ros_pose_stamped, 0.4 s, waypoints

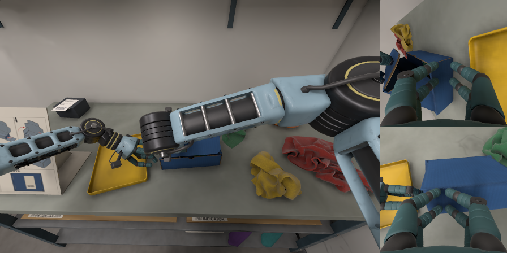R 464 62 966, 60 1 -80, 2 -100 0, 7, tips 19 -13 129, 19 10 128, -19 10 128, -19 -9 128. L 475 146 879, 1 -77 -64, 0 64 -77, 21, tips 18 20 131, 19 -17 130, -19 -18 131, -19 20 131. Base. Camera 136 2 1329, 76 0 -65, 0 -100 0
right_pose: {position: {x: 0.4639, y: 0.0622, z: 0.9665}, orientation: {x: -0.950, y: -0.009, z: -0.314, w: 0.004}}
right_gripper: {position: 0.0066}
right_thumb: {thumb_x: 0.0187, thumb_y: -0.0126, thumb_z: 0.1287}
right_index: {index_x: 0.0186, index_y: 0.0102, index_z: 0.1281}
right_middle: {middle_x: -0.0186, middle_y: 0.0104, middle_z: 0.1285}
right_ring: {ring_x: -0.0186, ring_y: -0.0095, ring_z: 0.1280}
left_pose: {position: {x: 0.4748, y: 0.1458, z: 0.8793}, orientation: {x: -0.002, y: 0.906, z: -0.423, w: 0.004}}
left_gripper: {position: 0.0209}
left_thumb: {thumb_x: 0.0184, thumb_y: 0.0200, thumb_z: 0.1308}
left_index: {index_x: 0.0186, index_y: -0.0172, index_z: 0.1300}
left_middle: {middle_x: -0.0186, middle_y: -0.0175, middle_z: 0.1307}
left_ring: {ring_x: -0.0186, ring_y: 0.0199, ring_z: 0.1312}
base: {forward: 0.0000, left: 0.0000, turn_left: 0.000}

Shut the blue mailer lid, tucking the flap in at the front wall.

right_pose: {position: {x: 0.4642, y: 0.0622, z: 0.9631}, orientation: {x: -0.947, y: -0.009, z: -0.321, w: 0.002}}
right_gripper: {position: 0.0191}
right_thumb: {thumb_x: 0.0186, thumb_y: -0.0181, thumb_z: 0.1304}
right_index: {index_x: 0.0186, index_y: 0.0173, index_z: 0.1307}
right_middle: {middle_x: -0.0186, middle_y: 0.0171, middle_z: 0.1302}
right_ring: {ring_x: -0.0186, ring_y: -0.0173, ring_z: 0.1310}
left_pose: {position: {x: 0.4754, y: 0.1457, z: 0.8789}, orientation: {x: -0.002, y: 0.906, z: -0.422, w: 0.003}}
left_gripper: {position: 0.0241}
left_thumb: {thumb_x: 0.0183, thumb_y: 0.0202, thumb_z: 0.1309}
left_index: {index_x: 0.0186, index_y: -0.0198, index_z: 0.1306}
left_middle: {middle_x: -0.0186, middle_y: -0.0198, middle_z: 0.1306}
left_ring: {ring_x: -0.0186, ring_y: 0.0196, ring_z: 0.1306}
base: {forward: -0.0001, left: 0.0001, turn_left: 0.000}
